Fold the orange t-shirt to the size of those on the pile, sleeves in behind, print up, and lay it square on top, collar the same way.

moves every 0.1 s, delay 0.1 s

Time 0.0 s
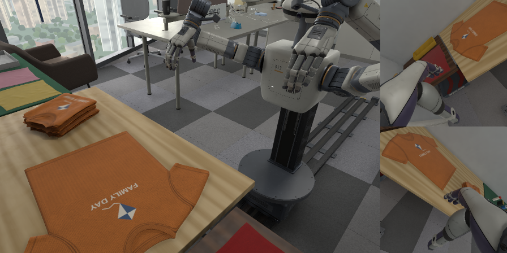C534 R493589503500600500429500430096t515488623i521606624m504606625r487607622l472604602e500584591 L571569414500600500571500570096t515512623i521394624m504394625r487393622l472396602e658566425

hold
B504500499
B515500495
B530500491
B544501487
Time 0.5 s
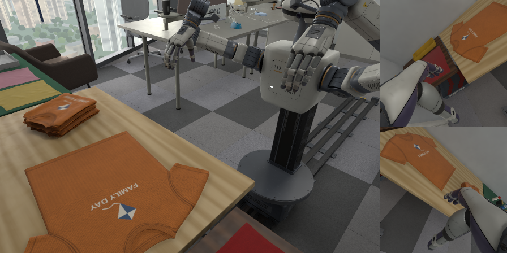C534 R491589503500600500428500430096t515488623i521606624m504606625r487607622l472604602e498584590 L568568413499600500572501570096t515512623i521394624m504394625r487393622l472396602e656566423

B555501484
B560501482
B561502481
B557503482
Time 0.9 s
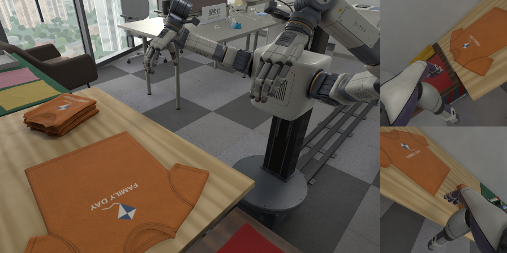C534 R471590492500600500425500434096t515488623i521606624m504606625r487607622l472604602e485584581 L545569399500600500575500566096t515512623i521394624m504394625r487393622l472396602e635566407

B550504485
B540504488
B525502492
B511500497
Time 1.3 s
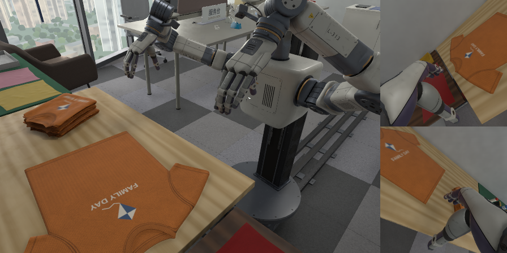C534 R457590484500600500422500437096t515488623i521606624m504606625r487607622l472604602e472584572 L526569388500600500578500563096t515512623i521394624m504394625r487393622l472396602e614566391

hold
hold
hold
hold
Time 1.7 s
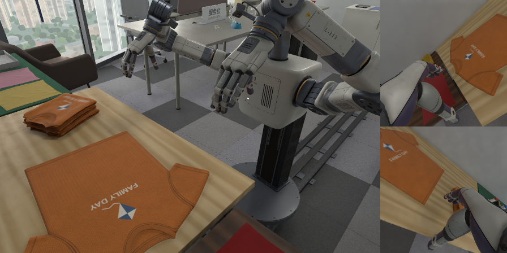C534 R455589484500600500422500437096t515488623i521606624m504606625r487607622l472604602e471584571 L524569388500600500578500563096t515512623i521394624m504394625r487393622l472396602e611566389

hold
hold
hold
hold
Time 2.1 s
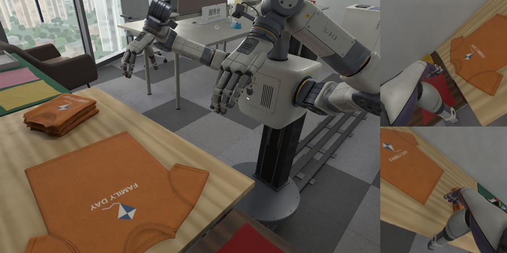C534 R455589484500600500422500437096t515488623i521606624m504606625r487607622l472604602e471584571 L524569388500600500578500563096t515512623i521394624m504394625r487393622l472396602e611566389

hold
R497504496t500501500r500499500l500499500 L496506498t500499500i500501500r500501500l500501500
R494508492t500507502i500497501m500498500r500497500l500498501 L493512495t500493502i500504501m500502500r500503500l500502501
R491512489t500503501m500497500 L490518492t500497501i500502501m500503500r500503500
R489514487t500510502i500493502m500495500r500496500l500497502 L488521490t500497501i500503501m500505500r500505500l500502501
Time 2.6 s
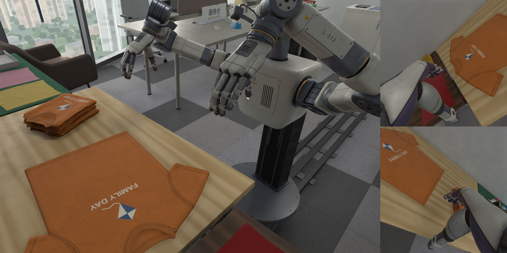C534 R454591483500600500422500437096t515490624i521605624m504606625r487605622l472603603e470584570 L523571387500600500578500563096t515510624i521396625m504394625r488394622l472397603e611567389

R488515486t500501500i500497500m500496500r500497500l500499501 L487523490t500496501i500503501m500500501r500503500l500502501
R487516485t500508501i500496501m500498500r500495500l500496502 L486524490t500489502i500507501m500501500r500505500l500504502
R487517483t500499499i500498499m500496500l500498501 L485526489t500495501i500503501m500502500
R485518482t500509501i500496501r500495500l500496502 L484528488t500484502i500508502m500507500r500504500l500503502
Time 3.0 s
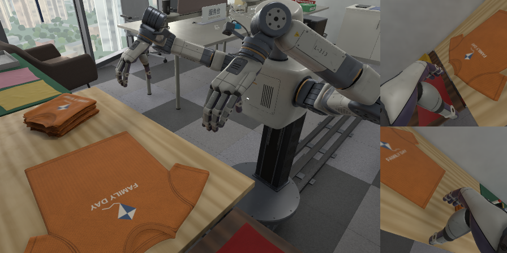C534 R449596477500600500422500437089t515496625i521599626m504601625r488601622l472601604e469586567 L518579383500600500578500563090t515504625i521401626m504396626r488399622l472400604e609571387

R485519481t500500499i500498499m500496500l500499500 L483530488t500502499i500502499m500504500r500503500l500503502e494511496
R484520481t500507500i500497500r500495500l500496502 L483530487i500503499m500504500r500505500l501505502e494511496
R485520481t501519500i500490501m500494500l500497502 L483530487t500507498i500497498m500504500l501503501e493511496
R484520481t500503500i500496500r500495500l500495502 L482531487t500501499i500501499m500504500r500505500l500503501e491513496
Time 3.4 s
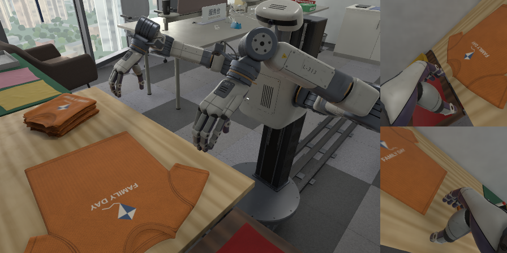C534 R443604470500600500422501437080t515501625i521595626m504597625r488595622l472597606e467589562 L511591378500600500578500563079t515499626i521407626m504402626r488404622l472404607e606576385

R483521481m500495500r500496500l501498501 L482531487i500503500m500505500r500504500l500503501e490513497
R483521480t499495499i500501499m500495500r500495500l501495502 L481532487500501500500t500492500i500504500m500505500r500505500l500505502e489514497
R484521480i500498499m500495500r500496500 L482531487t500497500i500505500m500505500r500505500e489512498
R485520481500501501500i500496500m500495500r500495500l500497501 L482530488t500492500m500505500r500505500l500505501
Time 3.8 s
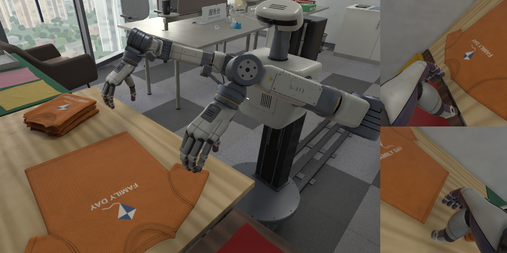C534 R438610464500600500422500437070t515506625i521591626m504592625r488590622l472594608e466592556 L505601374500600500578500563077t515500625i521408626m504407626r488409621l472408608e602581384

R485520482t500503500i500495500m500495500r500496500l500496500 L483530488t500498500i500504500m500505500r500504500
R485518482t500504500i500495500m500495500r500495500l500496500 L483529488t500492500i500505500m500505500r500505500l500505500
R485518483i500495500m500495500r500496500l500498500 L485528488t500498500m500505500
R487517483t500504500i500495500m500495500r500495500l499502499 L486526489t500498500i500504500m500505500r500505500l500504500
